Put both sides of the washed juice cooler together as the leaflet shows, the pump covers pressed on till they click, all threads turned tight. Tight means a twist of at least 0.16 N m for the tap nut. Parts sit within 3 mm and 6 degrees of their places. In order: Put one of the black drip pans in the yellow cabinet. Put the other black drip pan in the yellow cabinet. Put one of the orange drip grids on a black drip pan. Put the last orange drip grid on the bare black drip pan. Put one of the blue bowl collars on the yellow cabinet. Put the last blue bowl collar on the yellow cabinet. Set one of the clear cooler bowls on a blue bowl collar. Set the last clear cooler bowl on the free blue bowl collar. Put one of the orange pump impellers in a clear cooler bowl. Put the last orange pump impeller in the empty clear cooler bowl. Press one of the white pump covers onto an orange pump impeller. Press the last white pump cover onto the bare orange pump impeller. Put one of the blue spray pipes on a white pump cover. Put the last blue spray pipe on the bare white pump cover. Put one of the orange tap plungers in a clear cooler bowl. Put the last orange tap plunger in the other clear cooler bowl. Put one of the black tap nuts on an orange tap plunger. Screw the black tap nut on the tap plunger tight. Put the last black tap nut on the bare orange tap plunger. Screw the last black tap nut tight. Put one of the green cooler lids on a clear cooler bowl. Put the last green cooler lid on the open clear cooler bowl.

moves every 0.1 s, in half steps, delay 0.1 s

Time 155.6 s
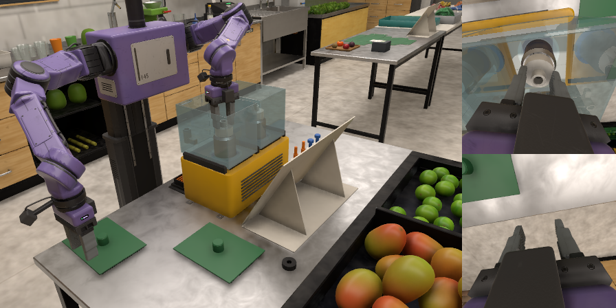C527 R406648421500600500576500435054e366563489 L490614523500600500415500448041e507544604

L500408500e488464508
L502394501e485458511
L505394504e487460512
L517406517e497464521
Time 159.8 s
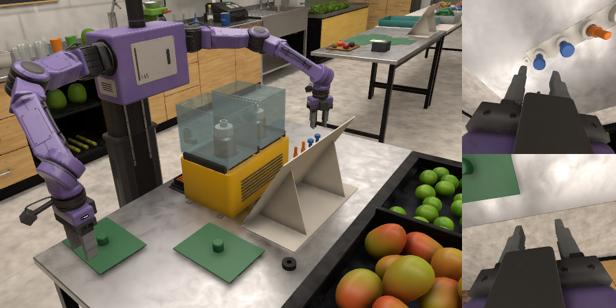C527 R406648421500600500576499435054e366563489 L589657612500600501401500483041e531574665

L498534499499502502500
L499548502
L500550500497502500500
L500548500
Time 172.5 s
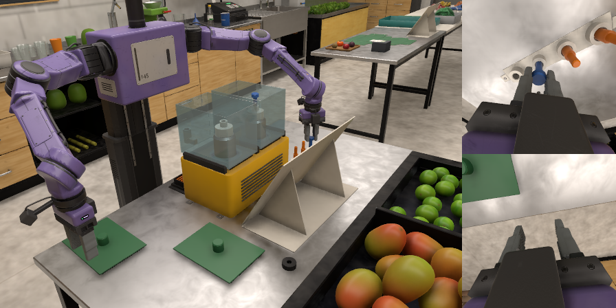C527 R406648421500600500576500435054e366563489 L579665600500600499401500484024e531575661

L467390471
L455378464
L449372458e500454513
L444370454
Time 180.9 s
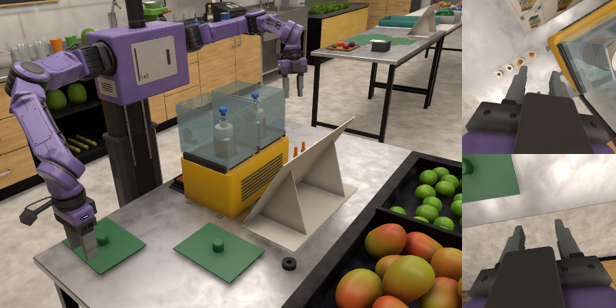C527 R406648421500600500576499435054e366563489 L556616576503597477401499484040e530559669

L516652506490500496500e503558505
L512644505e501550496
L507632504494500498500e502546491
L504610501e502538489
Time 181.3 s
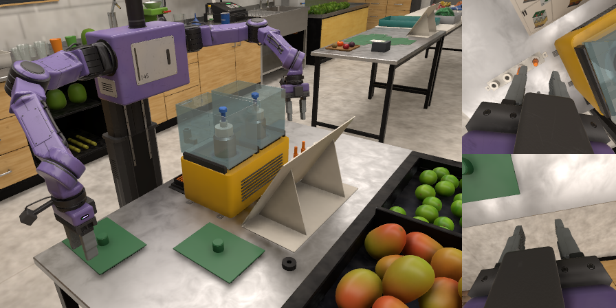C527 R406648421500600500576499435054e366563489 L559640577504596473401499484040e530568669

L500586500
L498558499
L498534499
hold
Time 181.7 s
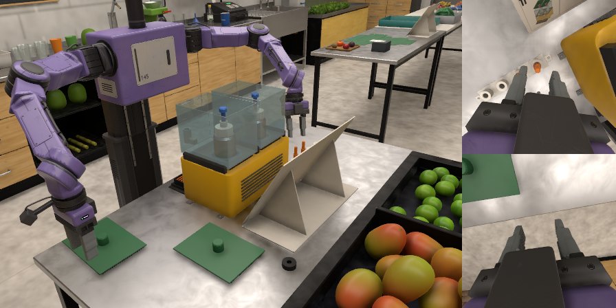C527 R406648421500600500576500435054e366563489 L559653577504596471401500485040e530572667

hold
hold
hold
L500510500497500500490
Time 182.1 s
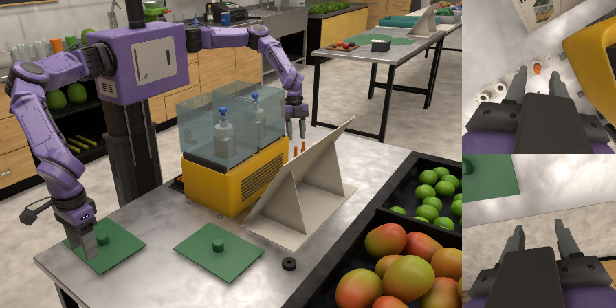C527 R406648421500600500576499435054e366563489 L559654577505596471401500484040e530572667

L499524502
L499544502
L499556502
L500558500
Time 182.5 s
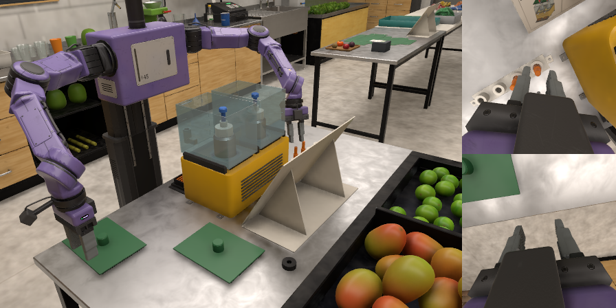C527 R406648421500600500576499435054e366563489 L559659577504595470401500484030e530574666

L500552500
L500540500
L500530500
L500518500
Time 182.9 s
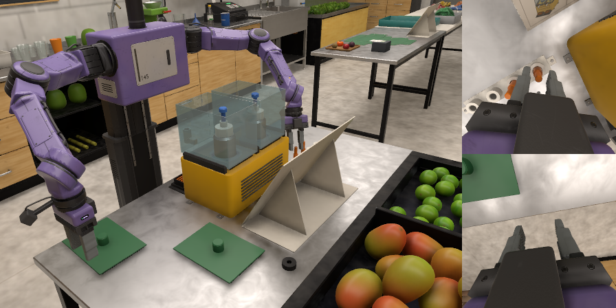C527 R406648421500600500576499435054e366563489 L559667577504595470401500484030e531576663

hold
hold
hold
hold
L500500500500500500470
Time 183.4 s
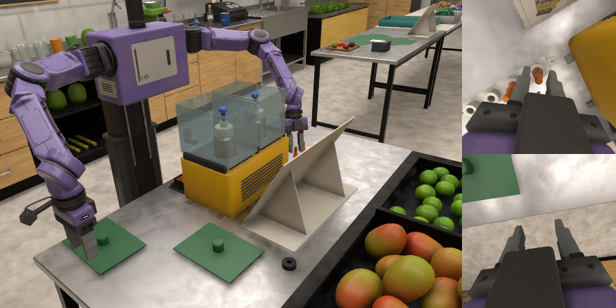C527 R406648421500600500576499435054e366563489 L559668577504595470401500484030e531577663

hold
hold
hold
L500494500e498506506
L500482500
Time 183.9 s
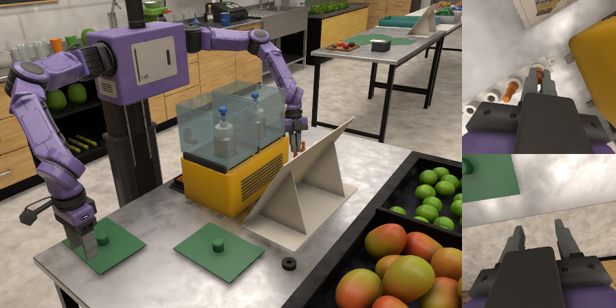C527 R406648421500600500576499435054e366563489 L559668577504595470401500484010e530577663

L500466503
L499450502
L496428502
L493404502500498500500
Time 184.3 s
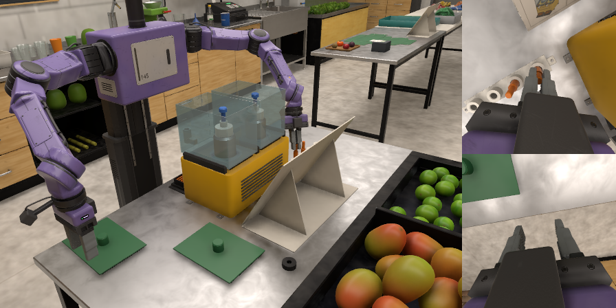C527 R406648421500600500576499435054e366563489 L559663577505595470401500484010e530575666

L485382505
L475368510e492456543
L466362515502498501500e487458549
L457360519502496501500
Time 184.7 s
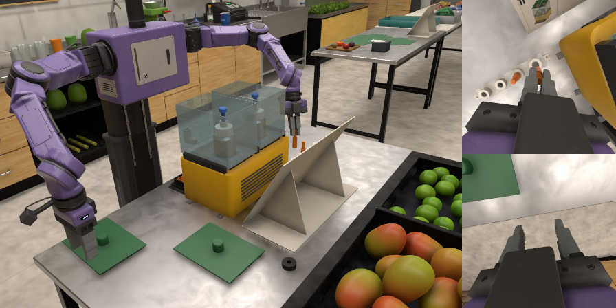C527 R406648421500600500576500435054e366563489 L557645578505595470401500483010e529568672

L449362522502496501500
L441364526502496501500
L434370528502496501500
L429372531502494501500
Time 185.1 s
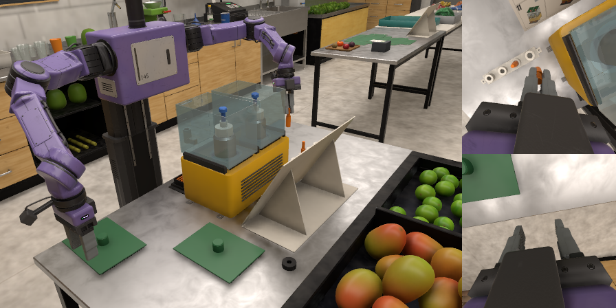C527 R406648421500600500576500435054e366563489 L549623581506595470402500481010e526561680

L424376530502494501500
L421378530502494501500e481480534
L417380529502494501500
L412382525
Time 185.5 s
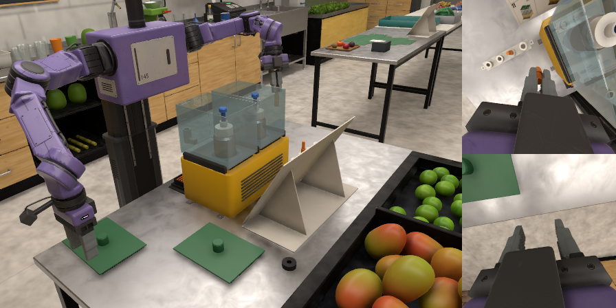C527 R406648421500600500576500435054e366563489 L538604586507595470403500478010e523557686

L406384520502494501500
L402390513
L397402501502494501500
L393416487
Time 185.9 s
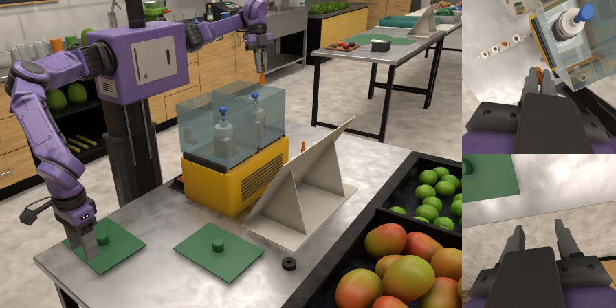C527 R406648421500600500576500435054e366563489 L524586589508595471403500475010e522552687

L389438473502494501500
L385460456e508438438
L377482447500494500500e507436424
L372498440e505434412
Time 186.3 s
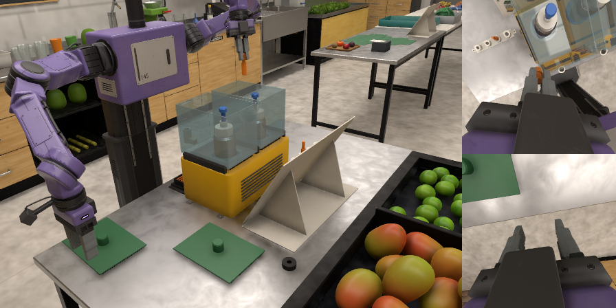C527 R406648421500600500576499435054e366563489 L507576585509595472404500472010e522542678

L368514442499494502500e500434405
L367528443e494436397
L370542443499494502500e489442387
L375556440e482448377
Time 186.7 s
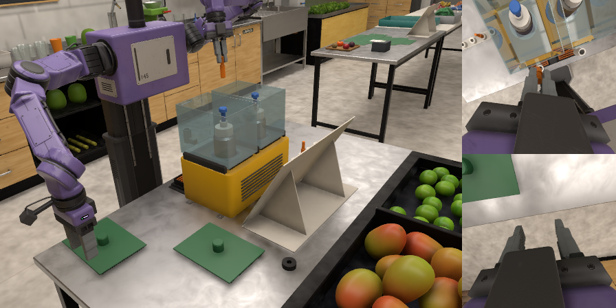C527 R406648421500600499576499435054e366563489 L486578577510595472405501469010e521531663

L386566430499494502500e476456366
L399574421e472470357
L411582413497496503500e468486356
L425590409e467504358
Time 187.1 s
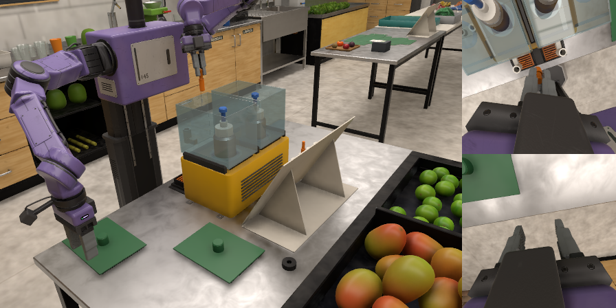C527 R406648421500600499576499435054e366563489 L469588566511596473406501466010e517525641

L440596417499498502500e468518372
L454596431e475528391
L468586451e481532418
L479572469
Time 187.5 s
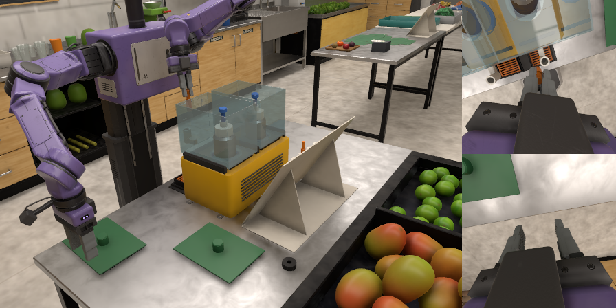C527 R406648421500600500576499435054e366563489 L460603554511596473406501465010e512528623

L489552485
hold
L498514499499500502500
hold
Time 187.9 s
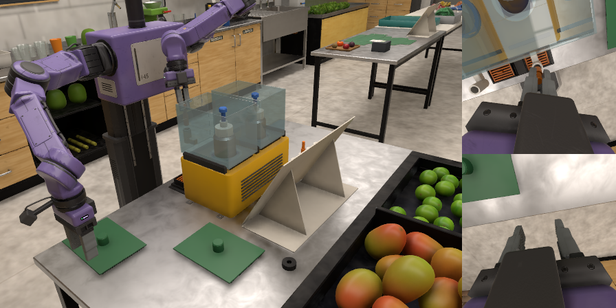C527 R406648421500600500576499435054e366563489 L458611551511595472406500465010e511531619

hold
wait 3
L500502500
L500506500
L500510500
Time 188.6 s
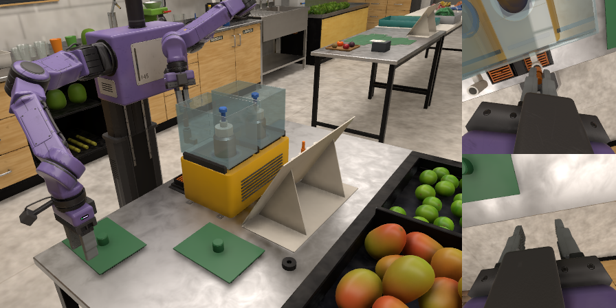C527 R406648421500600500576499435054e366563489 L458611551510595472406500465010e511531619

L500512500
L502514501
L502516501
L500516500
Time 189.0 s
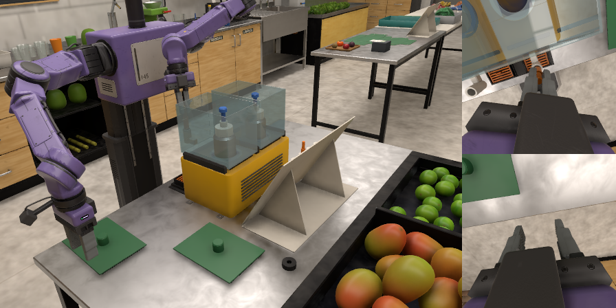C527 R406648421500600500576499435054e366563489 L458613551510595472406500465010e511532618

L499516502
L500514500
L500514500498500499500
L500514500e502510494
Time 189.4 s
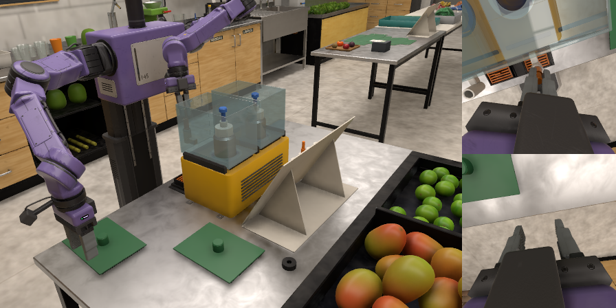C527 R406648421500600500576499435054e366563489 L458615551510595472406500465010e511532617

L499514502
L500514500
L502516501
L502516501
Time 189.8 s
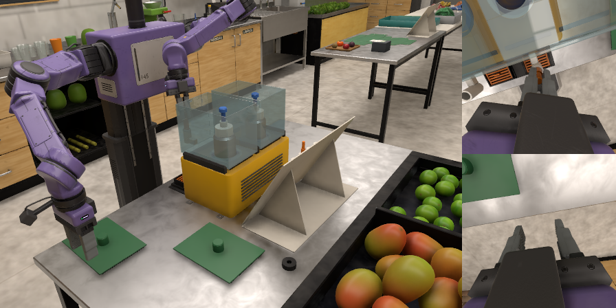C527 R406648421500600500576500435054e366563489 L458618551511595471406500465010e512534616

L500516500
L499514502
L500514500
L500514500
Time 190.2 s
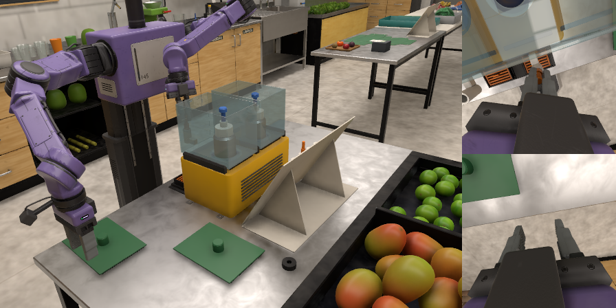C527 R406648421500600500576499435054e366563489 L458620551511595471406500465010e511535615

L500514500
L500514500
L500514500
L500514500
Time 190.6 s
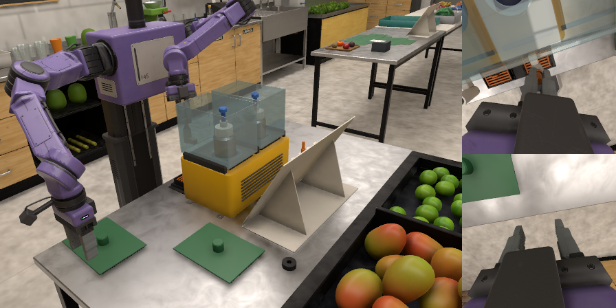C527 R406648421500600500576499435054e366563489 L458623551511595471406500465010e511536615

L500516500e505512494
L500514503
L500512503
hold
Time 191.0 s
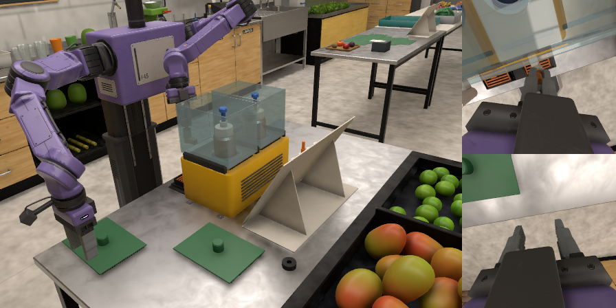C527 R406648421500600500576499435054e366563489 L458625551511595471406500465010e512537614

L500500500
hold
hold
hold
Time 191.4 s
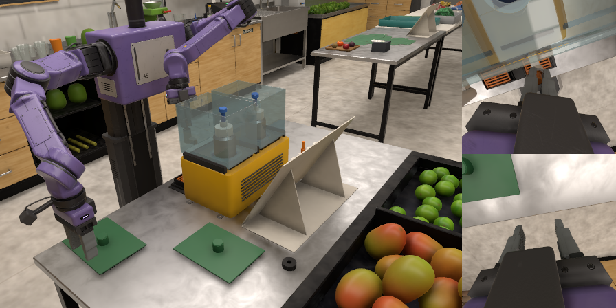C527 R406648421500600500576499435054e366563489 L458625551511595471406500465010e512537614

hold
hold
L500500500500500500520
hold
hold
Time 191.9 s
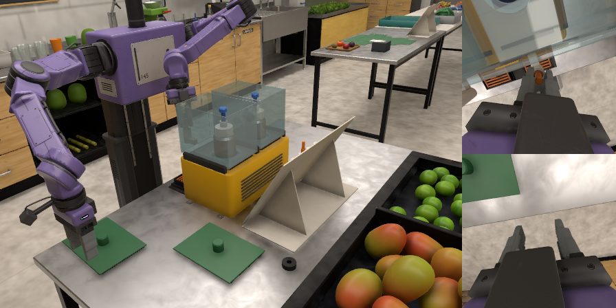C527 R406648421500600500576499435054e366563489 L458625551511595471406500465030e512537614

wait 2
L500488500
L500470500
L502448504
L504430511e504466535
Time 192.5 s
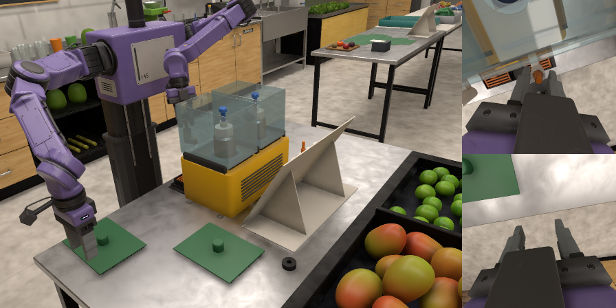C527 R406648421500600500576500435054e366563489 L458623551511595471406500465030e511535615

L515414529e513462559
L528406550e522462585
L542404571e529464610
L553404585e534472632
